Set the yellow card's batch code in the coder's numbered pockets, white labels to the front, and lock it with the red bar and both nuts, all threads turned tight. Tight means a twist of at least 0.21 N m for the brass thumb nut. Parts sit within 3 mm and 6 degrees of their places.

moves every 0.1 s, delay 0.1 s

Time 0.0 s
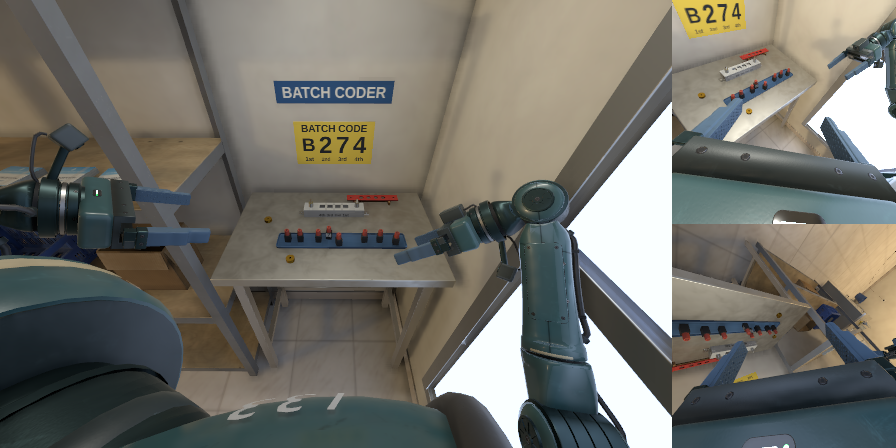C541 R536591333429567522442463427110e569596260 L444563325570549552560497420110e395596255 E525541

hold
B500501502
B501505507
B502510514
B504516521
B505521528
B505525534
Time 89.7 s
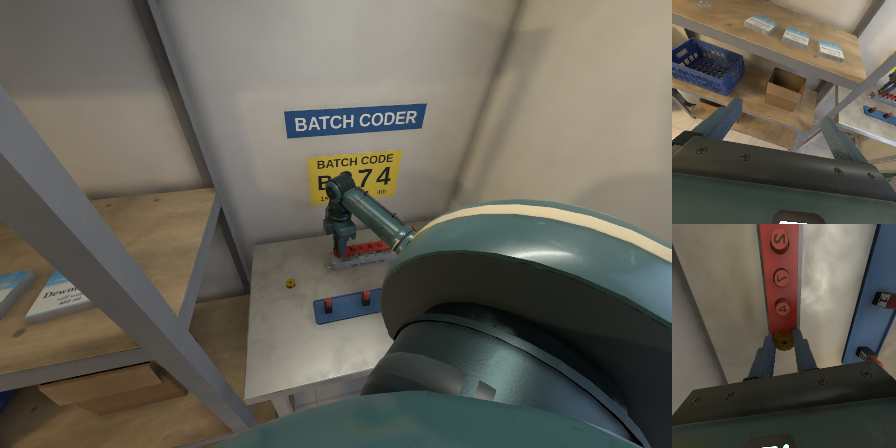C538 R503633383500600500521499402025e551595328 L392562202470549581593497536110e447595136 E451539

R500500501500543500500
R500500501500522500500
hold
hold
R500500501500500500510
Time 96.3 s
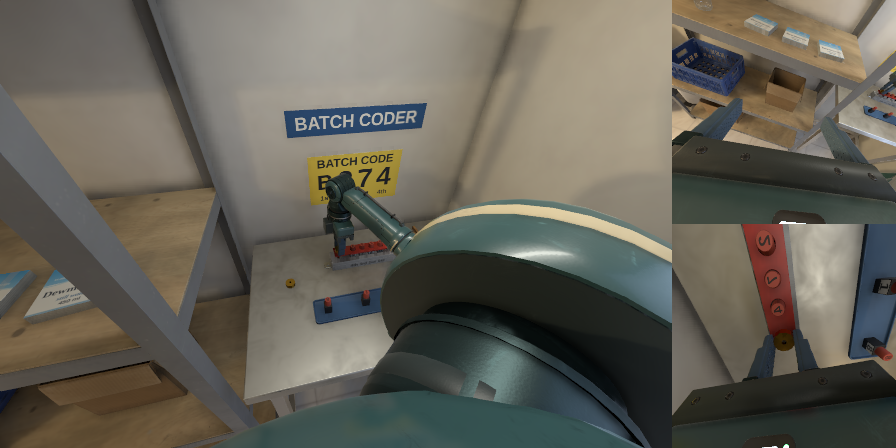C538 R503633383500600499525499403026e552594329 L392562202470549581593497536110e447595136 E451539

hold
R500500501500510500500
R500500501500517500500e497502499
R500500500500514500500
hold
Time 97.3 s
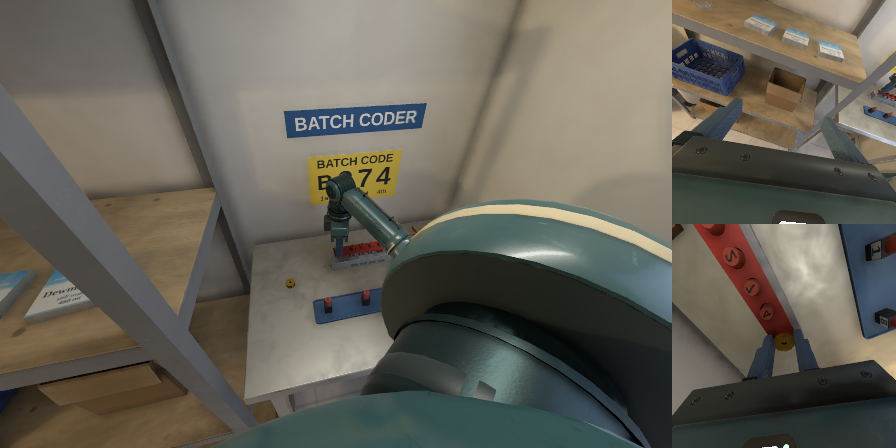C538 R503633383500600499494499400027e549596327 L392562202470549581593497536110e447595136 E451539

hold
R500500501501509500500
R500500501501516499500
R499500501500513500500
hold
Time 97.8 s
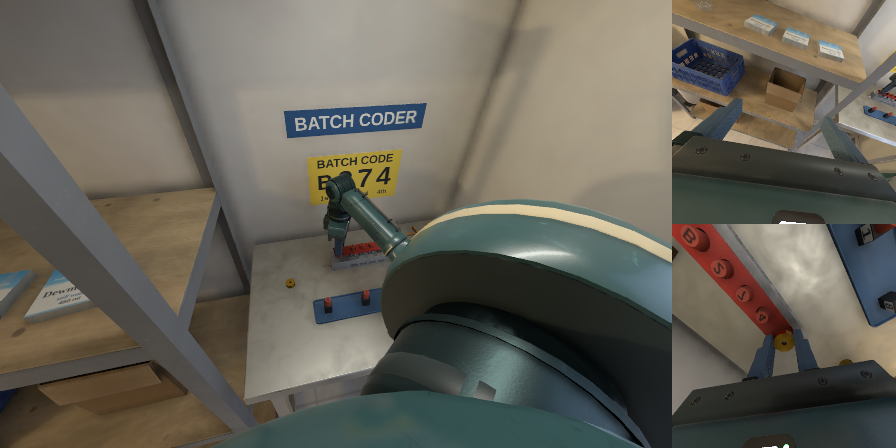C538 R503633383501600499477500403026e547597326 L392562202470549581593497536110e447595136 E451539

R500500501500501500500
hold
R500500501500500500510
R500500501500500500508
hold
hold
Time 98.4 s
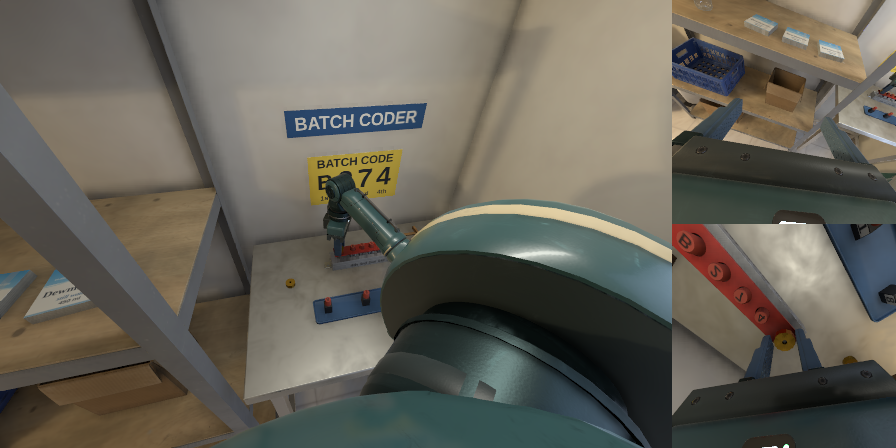C538 R503633384501600499475499403034e547597326 L392562202470549581593497536110e447595136 E451539

R500500500500496500500
R500500500500478500500
R500500500500458500500
R500500499500448500500
R500500499500446501500
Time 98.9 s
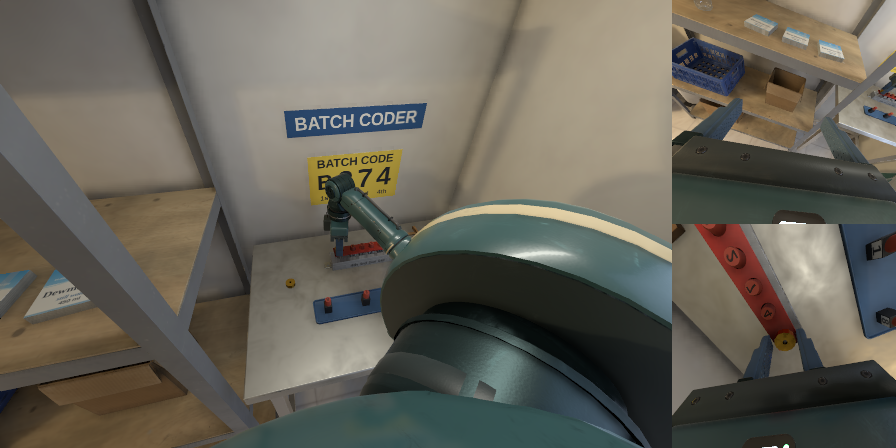C538 R503633384501600499515499401034e551594329 L392562202470549581593497536110e447595136 E451539

R499500500500446501500e516484510
R500500500500450500500
R500500500500468500500
hold
R500499500500498500500
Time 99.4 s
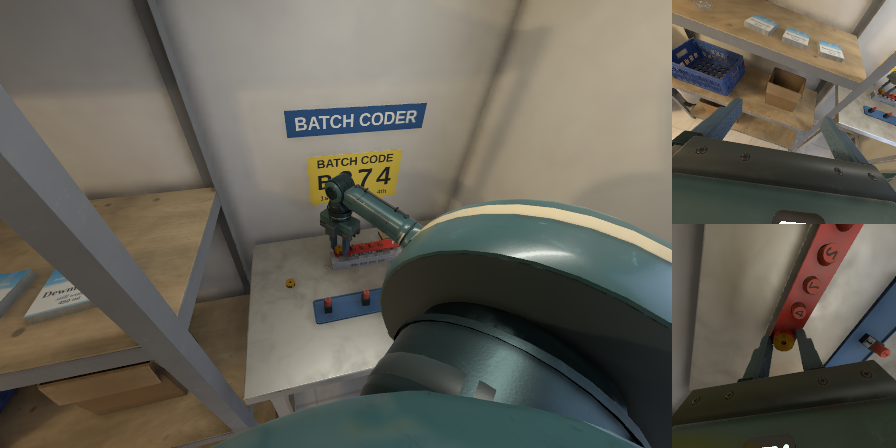C538 R503633383501600500579499438034e556588332 L392562202470549581593497536110e447595136 E451539

hold
R500500501500500500492
hold
R500500500500500500492
hold
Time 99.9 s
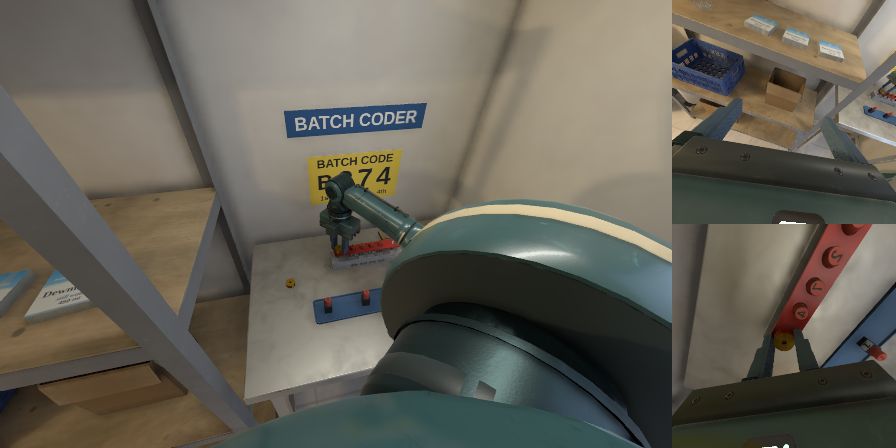C538 R503633383501600500580499440027e556588332 L392562202470549581593497536110e446595136 E451539

R500500500500504500500
R500500500500520500492
R500500500500534500500
R500500500500528500500
hold
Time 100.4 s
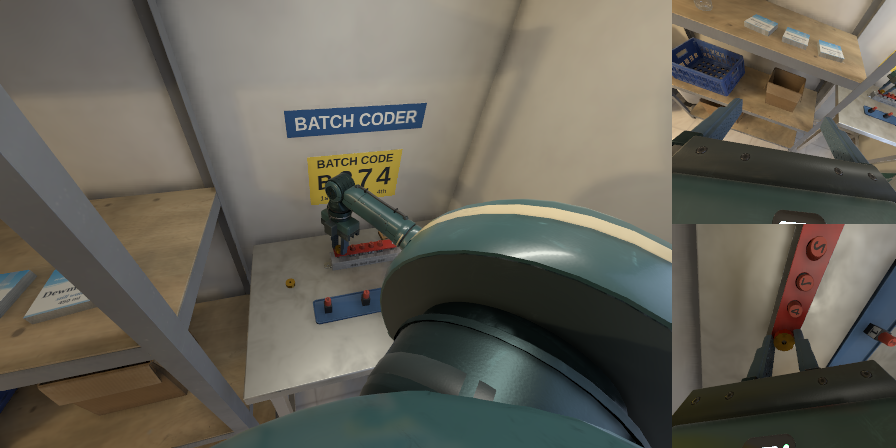C538 R503633383501600499558499419027e554591331 L392562202470549581593497536110e446595136 E451539

hold
hold
R500500500500509500500
R500500500500516500500
R499500500500512500500
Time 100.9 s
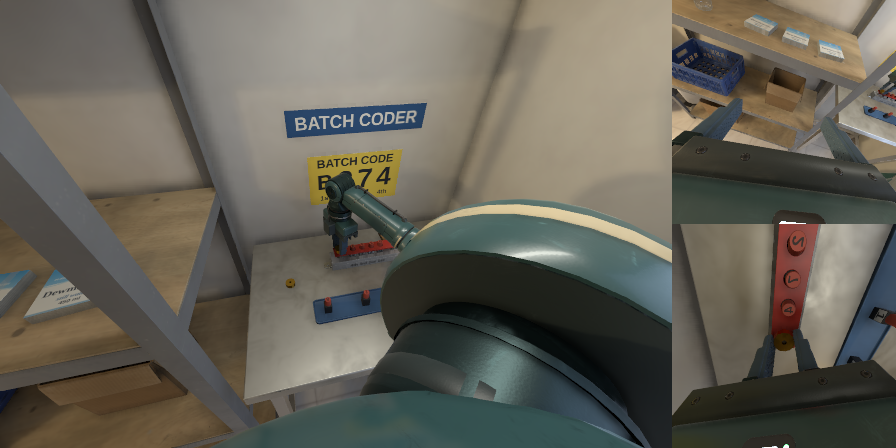C538 R503633383501600499547499412026e553592330 L392562202470549581593497536110e447595136 E451539

hold
R499500500500501500500
hold
hold
R500500500500509500500
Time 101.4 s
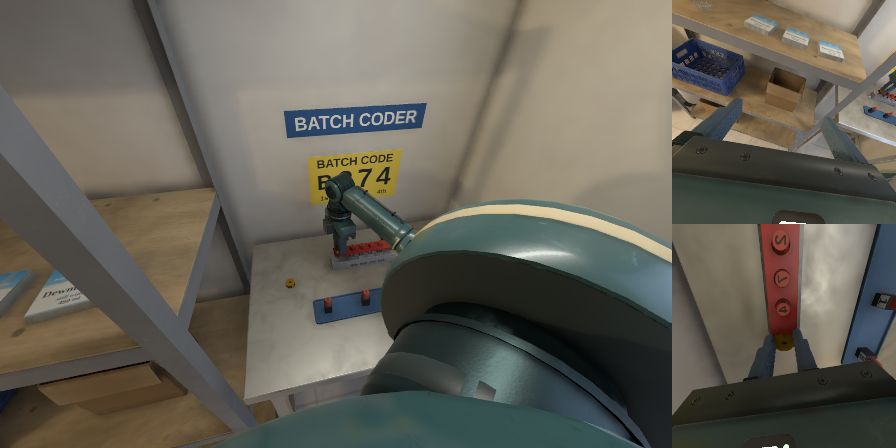C538 R503633383501600499541499409025e553592330 L392562202470549581593497536110e446595136 E451539

R500500500500516500500
R500500500500514500500
hold
hold
R500500501500510500500
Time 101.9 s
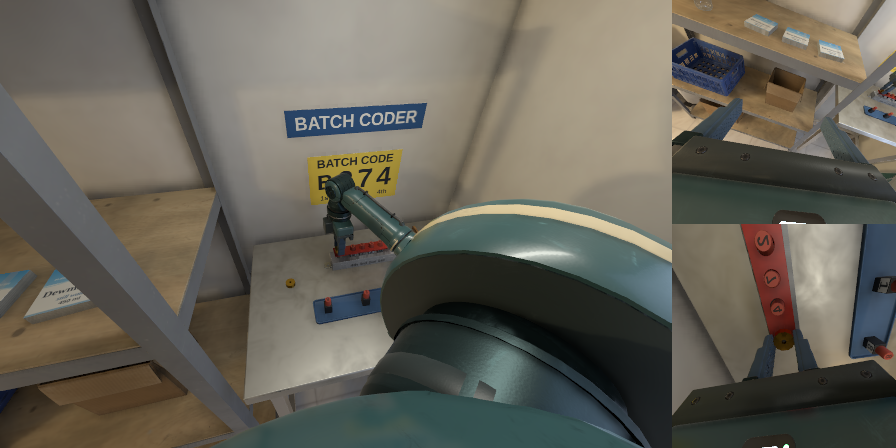C538 R503633383501600499527499404026e552593329 L392562202470549581593497536110e447595136 E451539

R500500501500517500500
R500500500500514500500
hold
hold
R500500501500510500500
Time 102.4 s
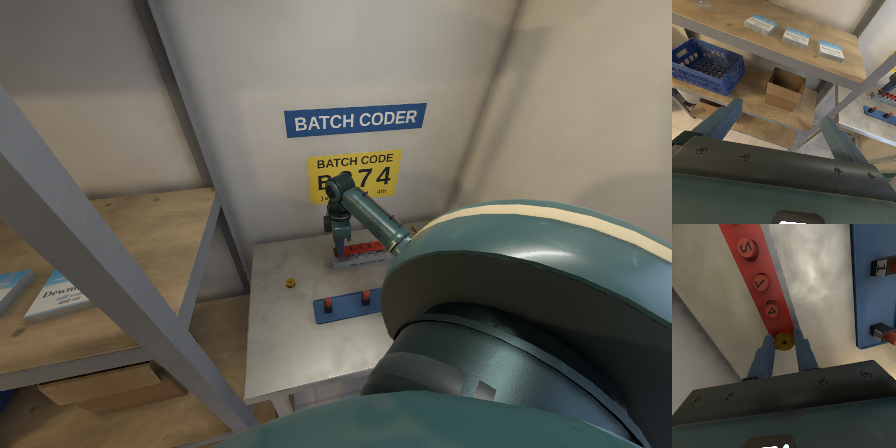C538 R503633383501600499511499401027e550595328 L392562202470549581593497536110e447595136 E451539

R500500501500517500500
R500500500500514500500
hold
hold
hold
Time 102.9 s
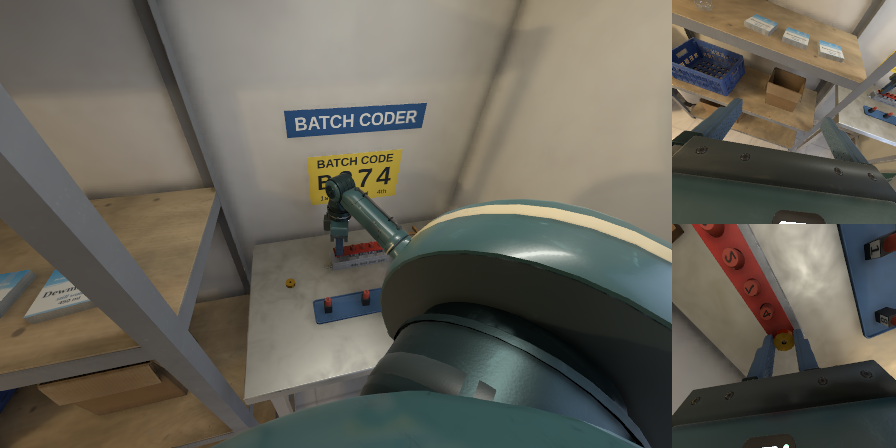C538 R503633383501600499495499400027e549596327 L392562202470549581593497536110e447595136 E451539

R500500501501509500500
R500500501501516500500
R499500501500513500500
hold
hold
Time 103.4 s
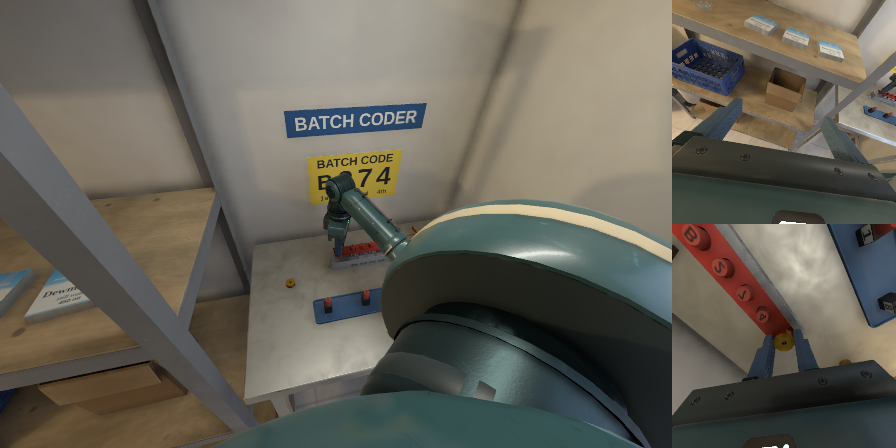C538 R503633383501600499479499402027e547597327 L392562202470549581593497536110e446595136 E451539

R500500501500500500510
R500500501500500500508
hold
hold
R500500500500497500500e505498501
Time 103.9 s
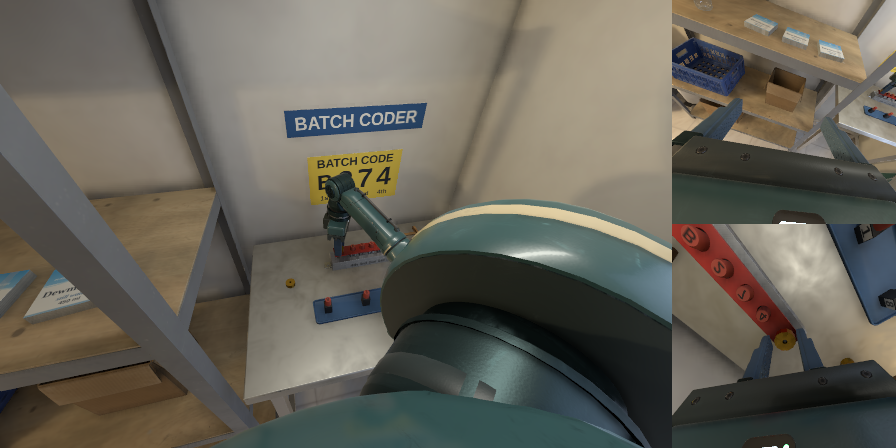C538 R503633383501600499479499402034e547597327 L392562202470549581593497536110e447595136 E451539

R500500500500479500500e510493504
R500501500500458500500
R500500499500448501500
R500500499500446501500
R499500500500446501500
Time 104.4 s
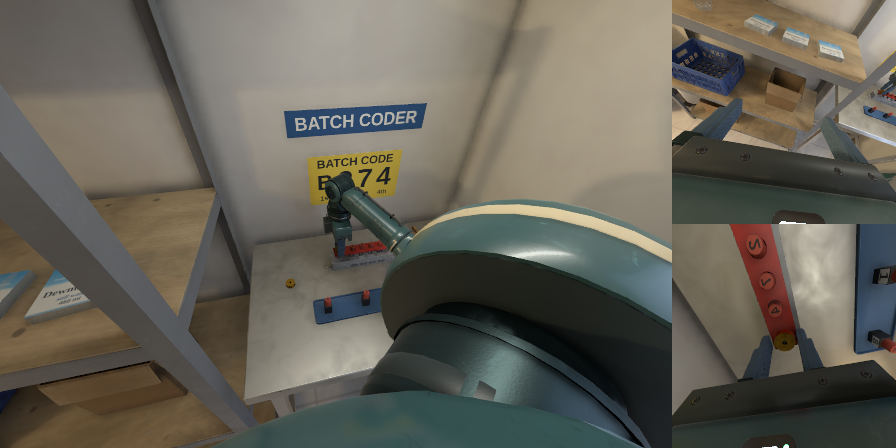C538 R503633383501600500537499407034e554592330 L392562202470549581593497536110e447595136 E451539

R499500500500450500500
R500500500500468500500
R500500500500487500500
R500500500
hold
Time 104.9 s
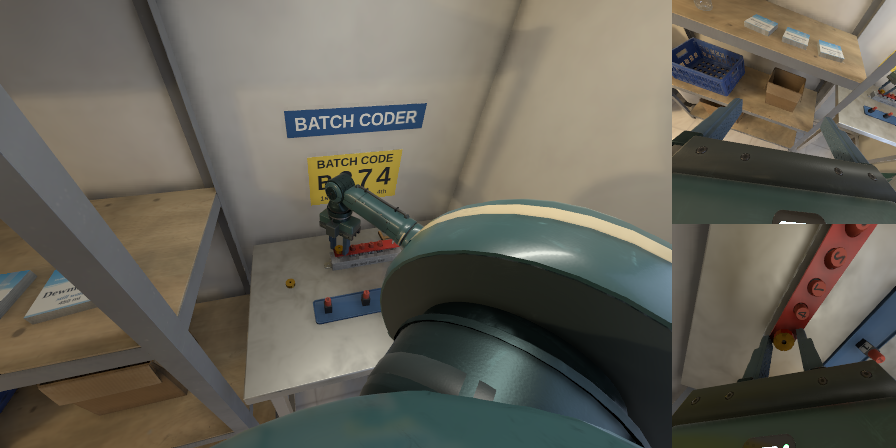C538 R503633383501600500582499443034e556589332 L392562202470549581593497536110e447595136 E451539

R500500500500501500492
R500500500
R500500500500500500492
R500500500500500500492
hold
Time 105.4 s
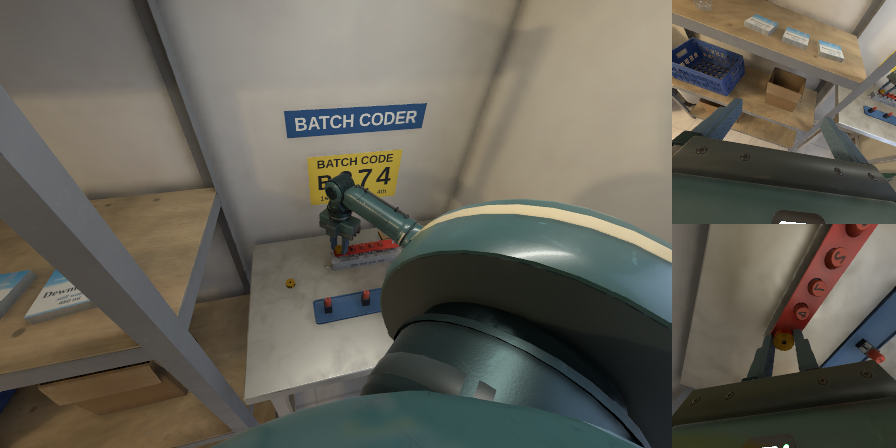C538 R503633383501600500582499443027e556589332 L392562202470549581593497536110e447595136 E451539

R500500500500500500492
R500500500500503500500
R500500500500520500500
R500500500500535500500
R500500500500528500500
R500500500500512500500
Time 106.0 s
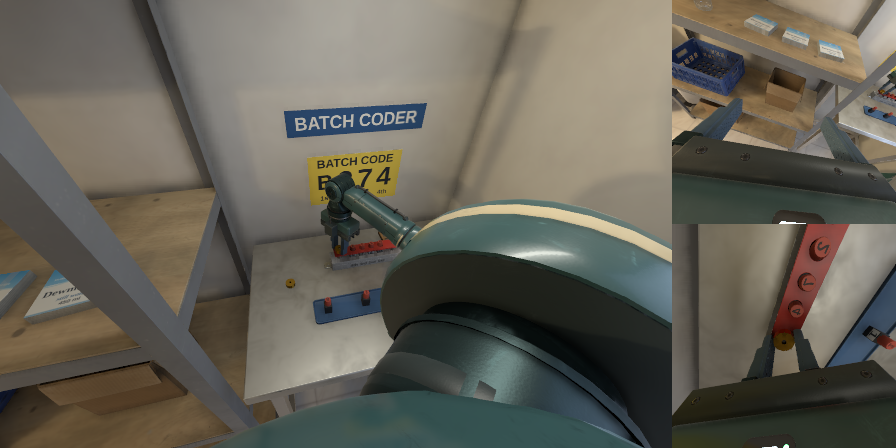C538 R503633383501600500565499424028e555591331 L392562202470549581593497536110e447595136 E451539

hold
hold
R500500500500508500500
R500500500500516500500e498502499
R500500500500513500500
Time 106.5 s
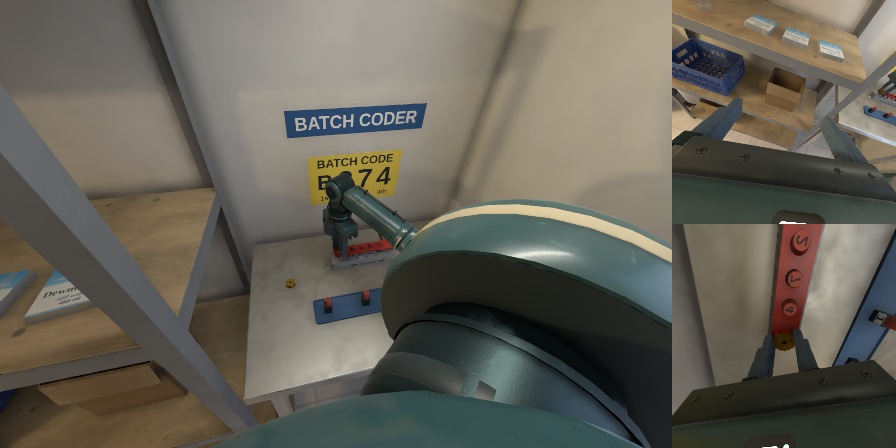C538 R503633383500600500554499416027e554592330 L392562202470549581593497536110e447595136 E451539

hold
hold
R500500500500508500500
R500500500500515500500
R500500500500513500500
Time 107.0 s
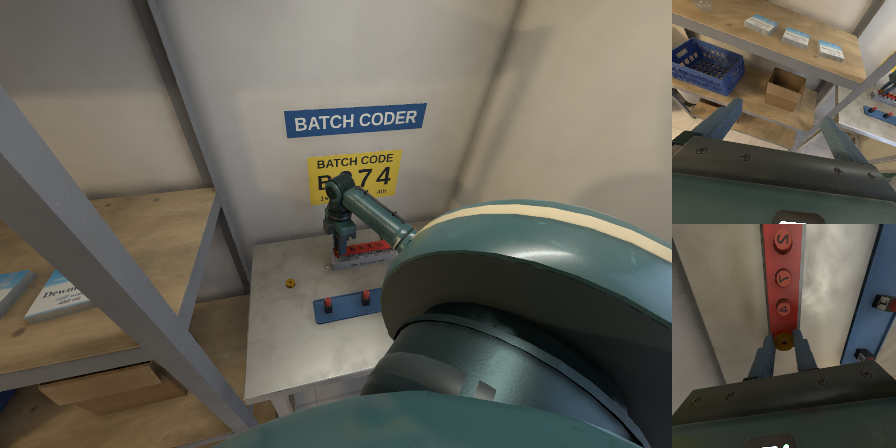C538 R503633383500600500537499407026e553593329 L392562202470549581593497536110e447595136 E451539

hold
hold
R500500501500510500500
R500500501500517500500
R500500500500514500500
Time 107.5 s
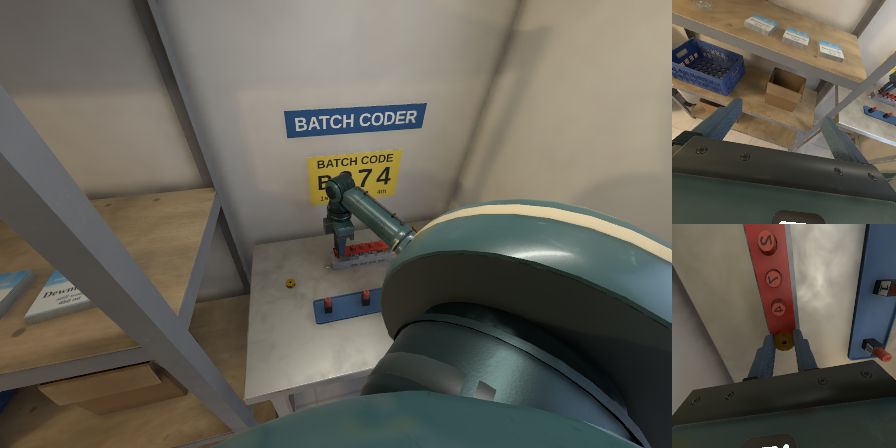C538 R503633383500600499523499403027e551594329 L392562202470549581593497536110e447595136 E451539

hold
R500500500500502500500
hold
R500500500500503500500
R500500501500510500500
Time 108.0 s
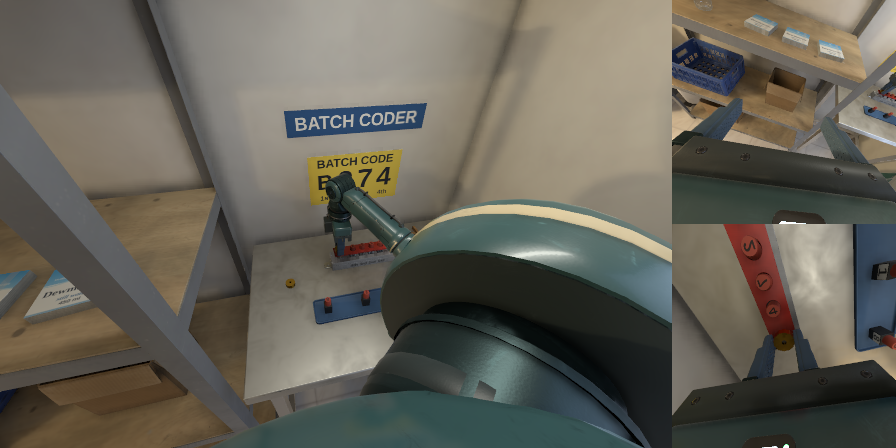C538 R503633383500600499514499401027e551594328 L392562202470549581593497536110e447595136 E451539

R500500501500516500500
R500500501500513500500
hold
hold
R500500501500510500500
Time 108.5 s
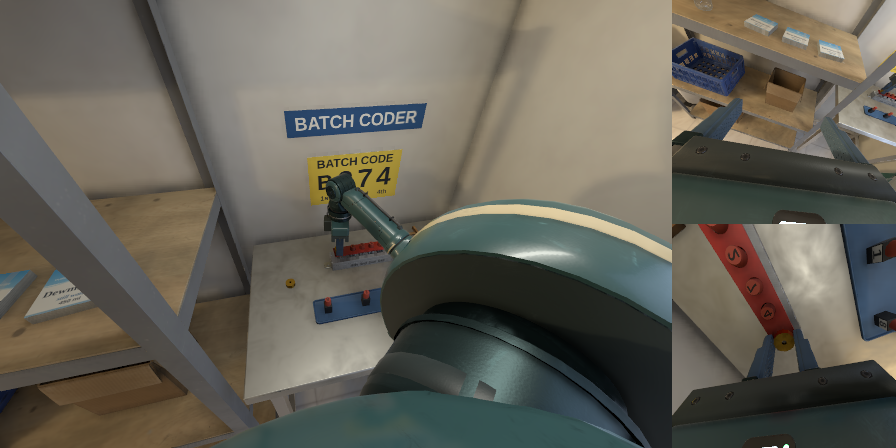C538 R503633383500600499499499400027e550596328 L392562202470549581593497536110e447595136 E451539

R500500501500517500500
R499500501501513500500
R499500501
R499500501500501500500
hold
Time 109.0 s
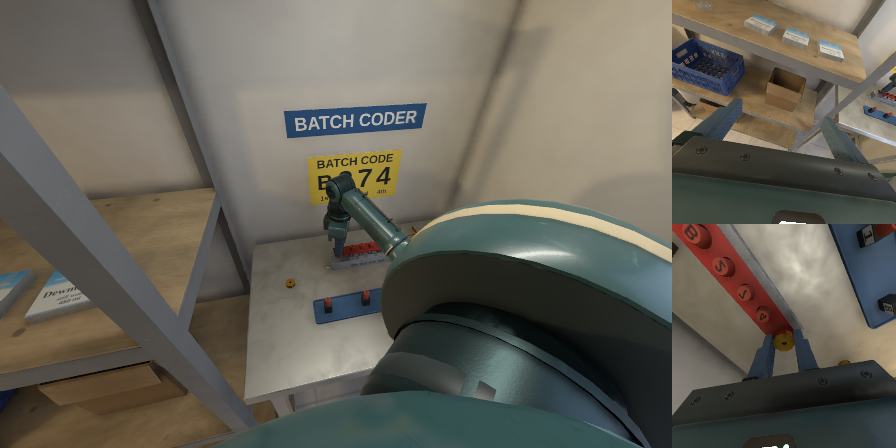C538 R503633383500600499482499402027e548597327 L392562202470549581593497536110e447595136 E451539

hold
R500500501500500500510
R500500501500500500507
hold
hold
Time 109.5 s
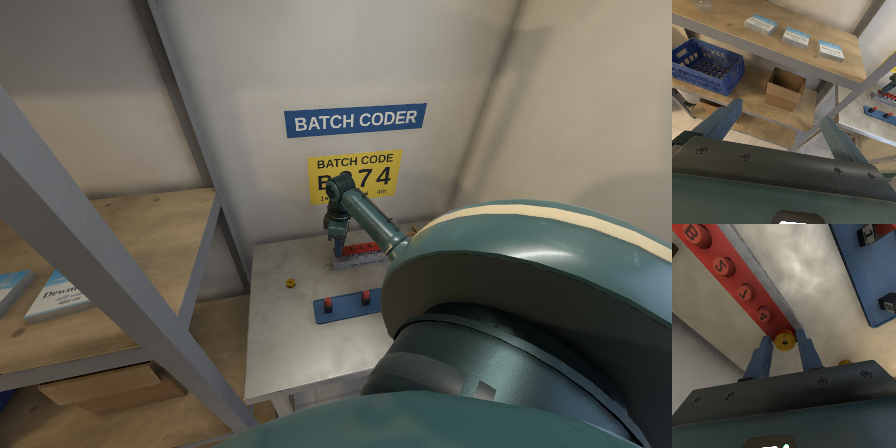C538 R503633383501600499482499402034e548597327 L392562202470549581593497536110e447595136 E451539

R499500500500496500500
R499500500500478500500
R500500500500458500500e515488508
R501500499500448500500
R500500499500447501500
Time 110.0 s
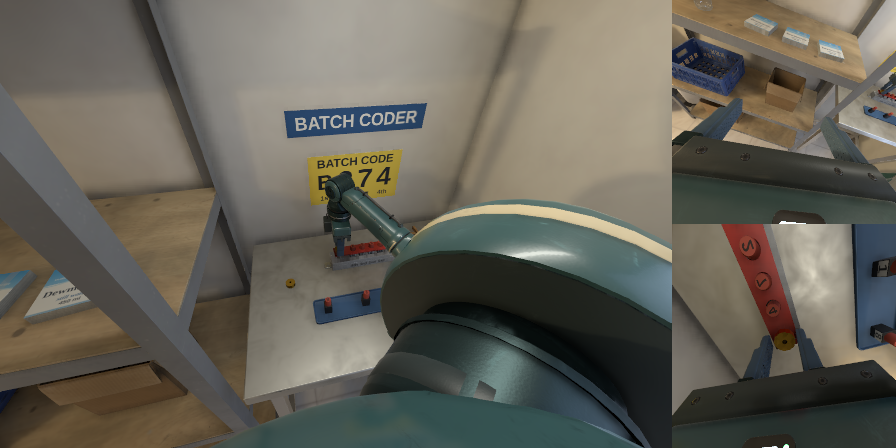C538 R503633383501600500531499405034e552593329 L392562202470549581593497536110e447595136 E451539

R499500500500446501500
R500500500500449500500
R500500500500468500500
R500500500499488500500
hold
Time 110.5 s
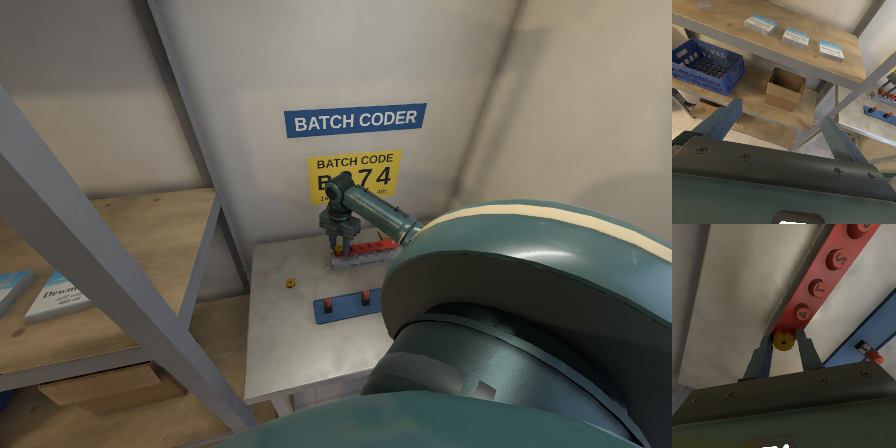C538 R503633383501600500584499445034e557588332 L392562202470549581593497536110e447595136 E451539

R500500500500500500500
hold
hold
R500500500500500500492
hold
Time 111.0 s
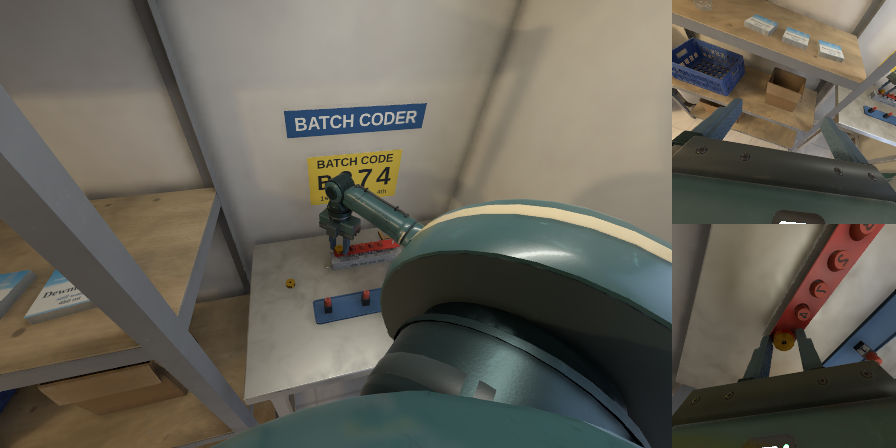C538 R503633383501600499584499446034e556588332 L392562202470549581593497536110e447595136 E451539

hold
R500500500500500500492
hold
R500500500500500500492
R500500500500504500500
R500500500500520500500
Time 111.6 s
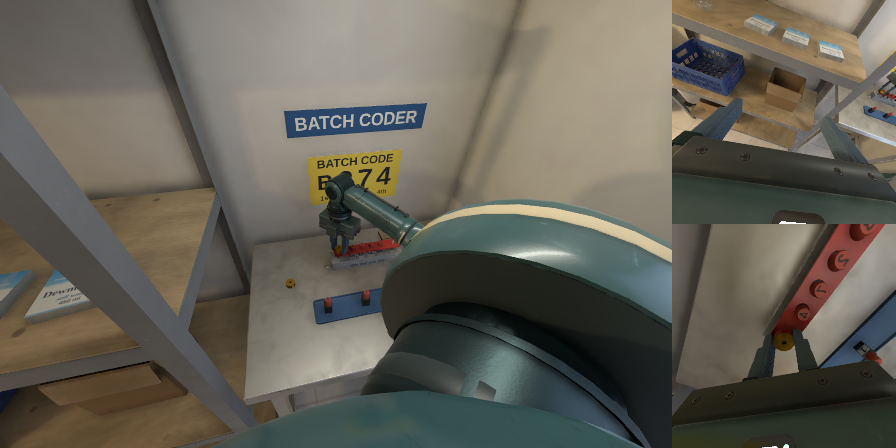C538 R503633383501600499584499446026e556588332 L392562202470549581593497536110e447595136 E451539

R500500500500535500500
R500500500500528500500
R500500500500512500500
hold
hold
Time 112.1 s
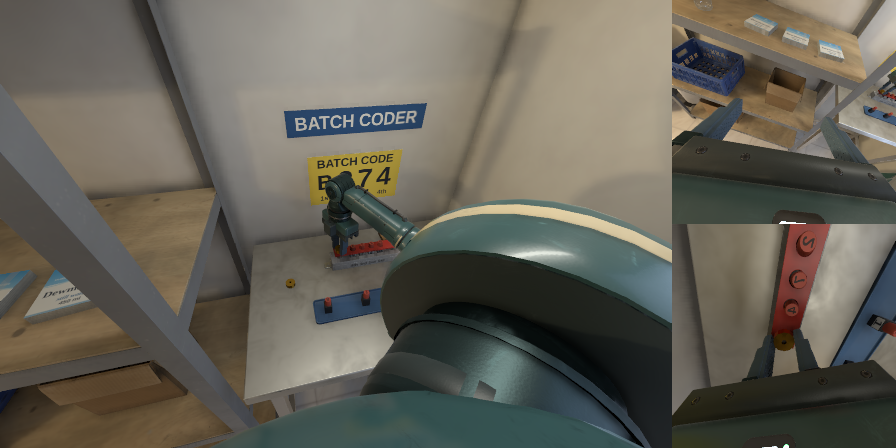C538 R503633383501600499560499420027e554591331 L392562202470549581593497536110e447595136 E451539

R500500500500509500500
R500500500500516500500
R500500500500513500500
hold
hold
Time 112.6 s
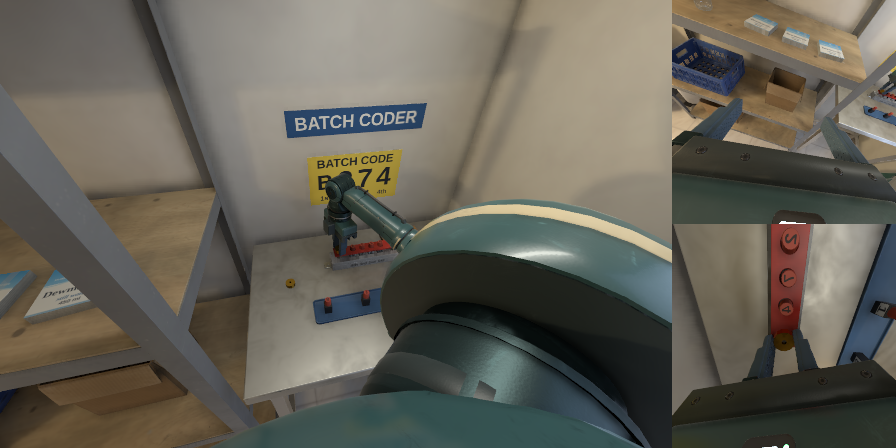C538 R503633383500600499547499412026e553592330 L392562202470549581593497536110e447595136 E451539

R500500500500508500500
R500500500500516500500
R500500500500513500500e499501500
hold
hold
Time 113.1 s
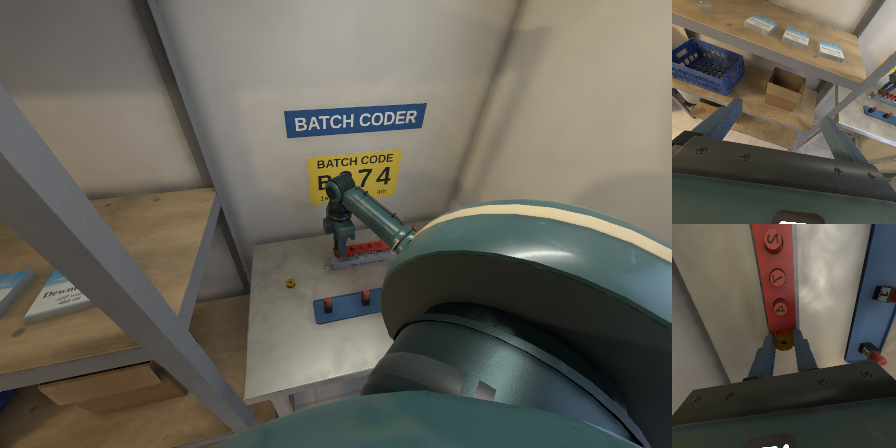C538 R503633383500600499534499406025e553593330 L392562202470549581593497536110e447595136 E451539

hold
R500500501500501499518
hold
hold
hold
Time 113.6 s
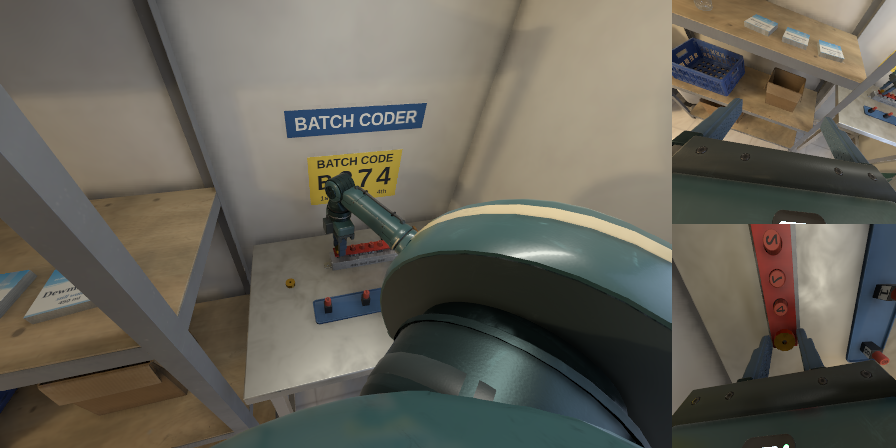C538 R503633384501600499533499406043e553592330 L392562202470549581593497536110e447595136 E451539

hold
hold
R500496500
R500488500
R497481498500495501500e508488508
R492478495500485501500e512479514
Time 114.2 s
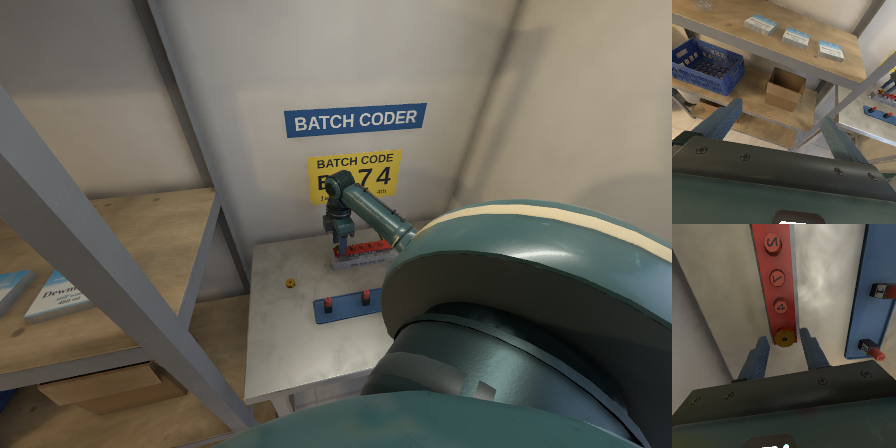C538 R503628383500600499535499406043e554590331 L392562202470549581593497536110e447595136 E451539

R486483491501473500500e513473517
R480492488500462500500e506478515
R477500486500457500500e497488510
R476502486499455500500
R476502486499455501500
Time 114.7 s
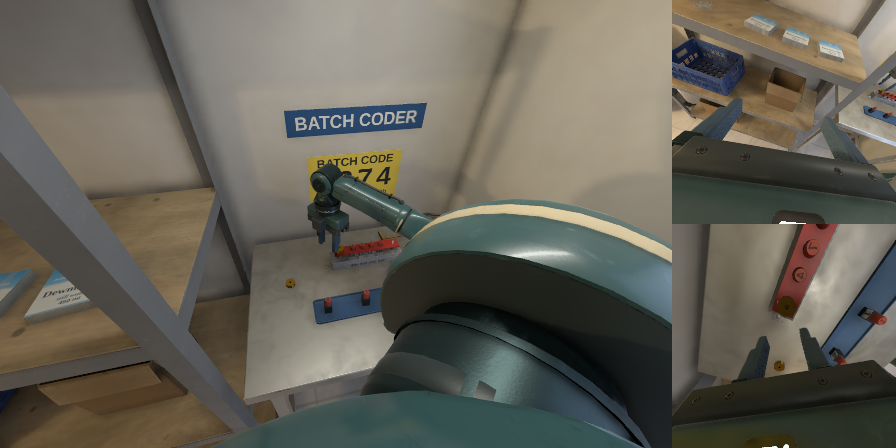C539 R497622377501600500584499446043e558579337 L393559204471549582594497535110e447592137 E451539

R476501486500455501500
R476501486500455501500
R476501486500455500500
R476502486500455500500
R476502486500455500500
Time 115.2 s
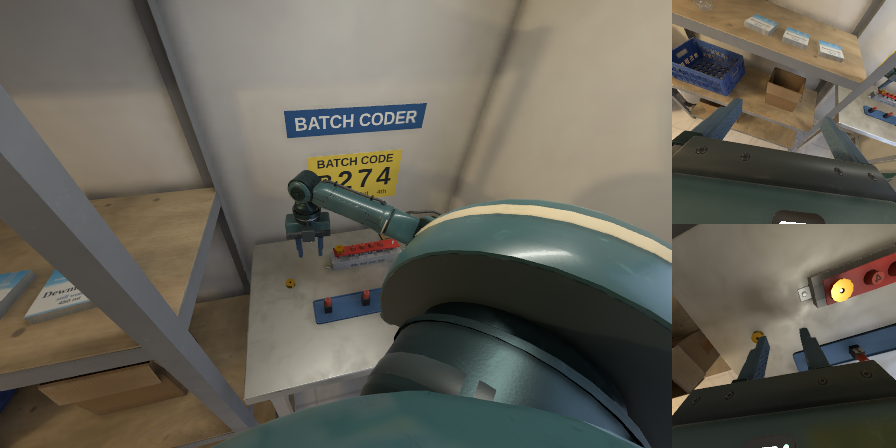C538 R480625370501600500597500526043e548581340 L392562202470549581593497536110e447595136 E451539

R476502486500455500500
R476503486500455500500
R480510489500462500500
R486522492499474500500
R493528496499486500500
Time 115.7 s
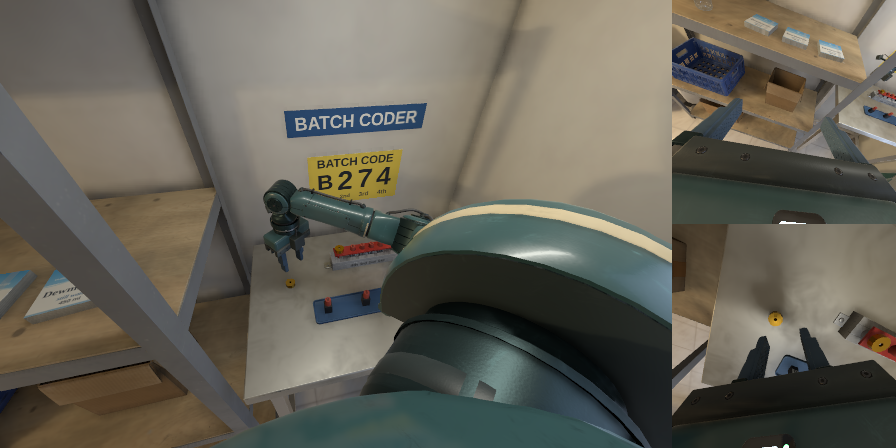C538 R470630364501600499558500582043e540582341 L392562202470549581593497536110e447595136 E451539

R497524498500494500500
R499515500
R500507500
hold
hold
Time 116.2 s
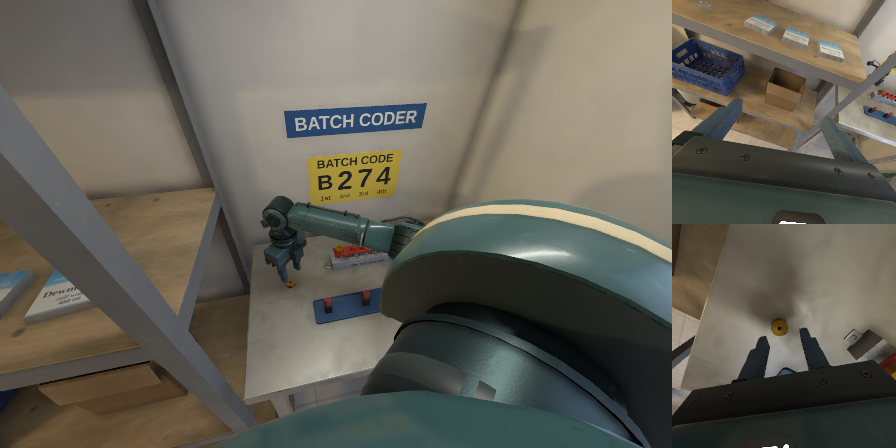C538 R469637363501600499553500585043e539584339 L392562202470549581593497536110e447595136 E451539

hold
R499506499
R497513498
R496518497
R497518498
R499516499
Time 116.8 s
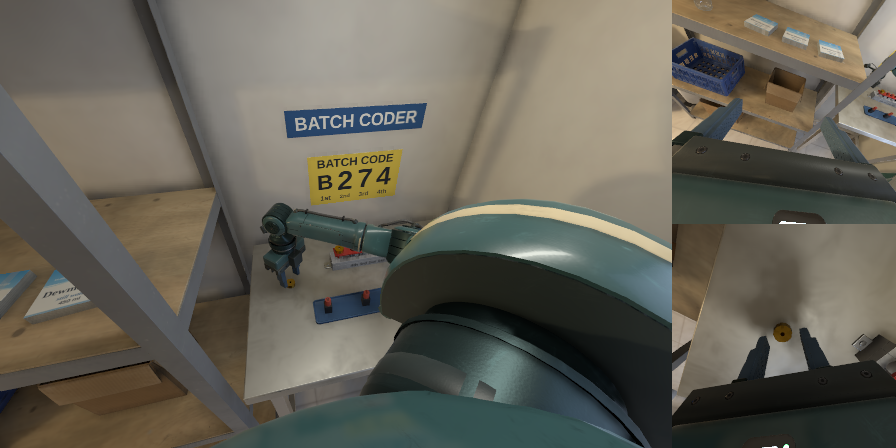C538 R467644362501600499553500585043e537586338 L392562202470549581593497536110e447595136 E451539

R500513499
R500508499
R500503500
hold
hold
R500500500500500500492
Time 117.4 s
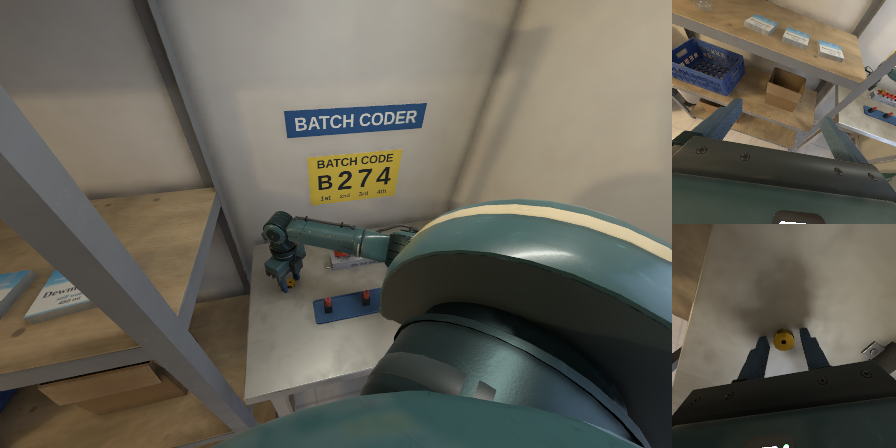C538 R468647362501600499553500585043e537587337 L392562202470549581593497536110e447595136 E451539

hold
R500500500500500500492
hold
R500500500500500500492
hold
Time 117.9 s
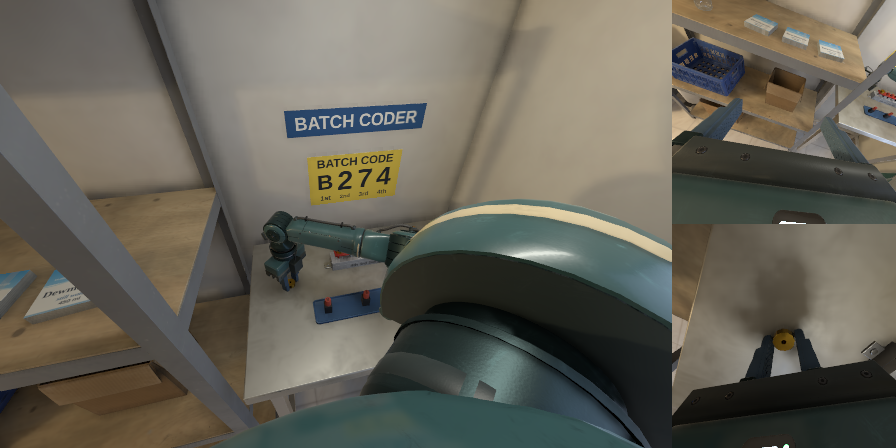C538 R468647362501600499553500585027e537587337 L392562202470549581593497536110e447595136 E451539

R500500500500500500492
hold
R500495500500500500492
R500488500
R500476501
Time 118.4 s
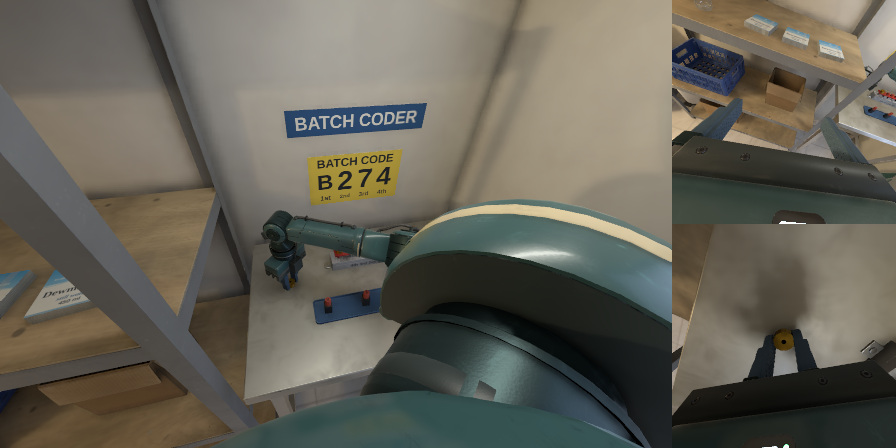C538 R468646362501600499553500585025e537587337 L392562202470549581593497536110e447595136 E451539

R500463500
R505456502500496500500
R514457505500489500500
R527469510500478500500
R540485514500466500500
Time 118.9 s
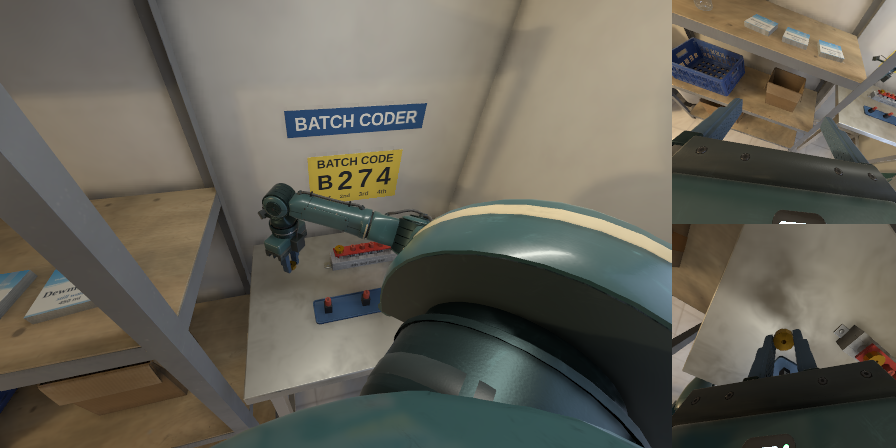C538 R473626364501600500539500592025e544579342 L392562202470549581593497536110e447595136 E451539

R549497517500458500500
R552501518500456500500
R552500518499456500500
R551500518499456500500
R551501518500456500500
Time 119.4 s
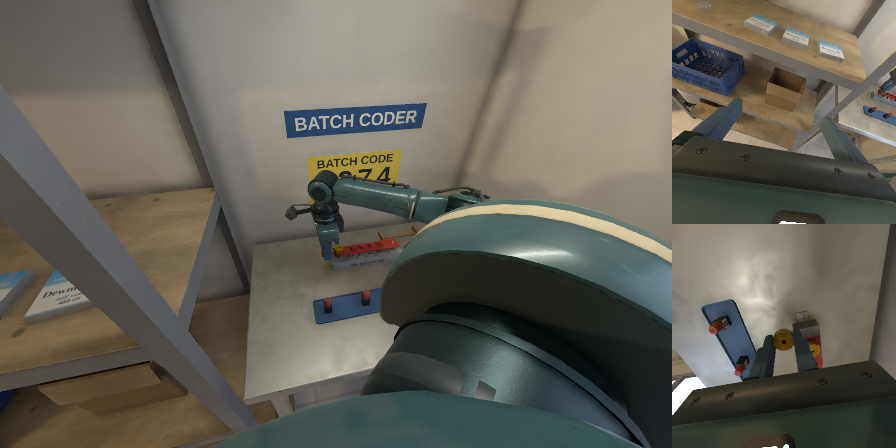C538 R497625373501600499471501596025e563568342 L392562202470549582593497536110e447595136 E451539

R551501518500456500500
R552500518500456500500
R552500518500456500500
R551501518500456500500
R551501518500456500500
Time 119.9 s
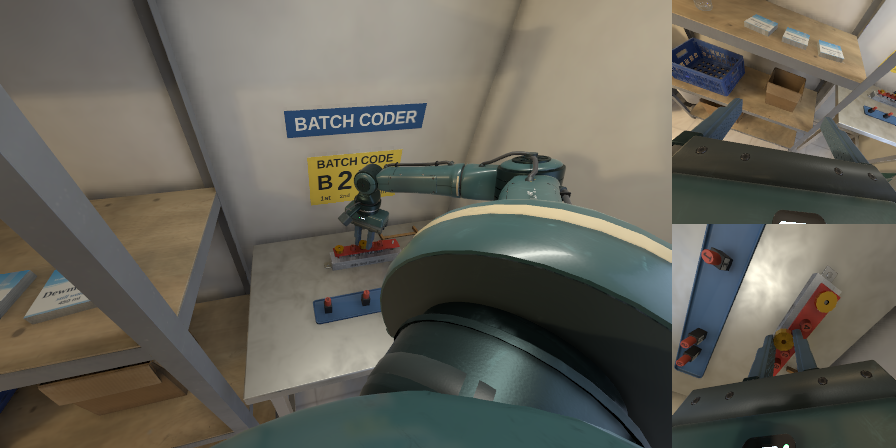C538 R526625383501600500408501539025e580546338 L392562202470549582593497536110e447595136 E451539

R547501517500459500500
R541500515500464500500
R531500511500472500500
R522500507500480500500
R512500504500489499500
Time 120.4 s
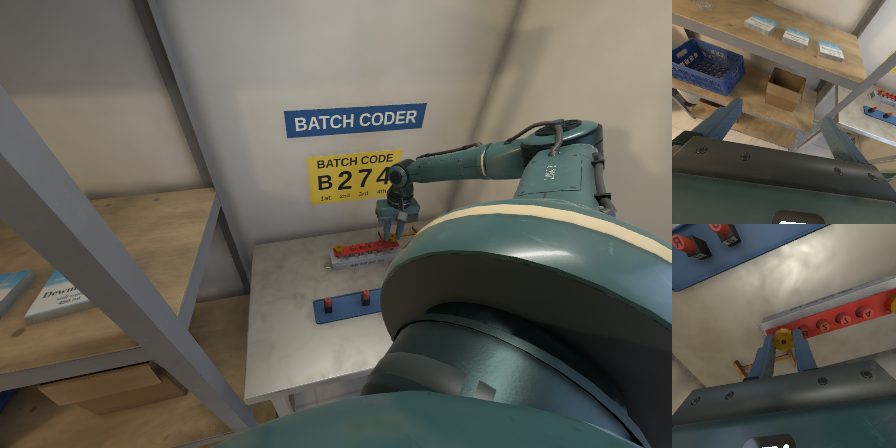C538 R545625390501600500401500486025e583536336 L392562202470549581593497536110e447595136 E451539

R505500502500495499500
hold
hold
hold
R499504503500499501500
R498508506500497501500
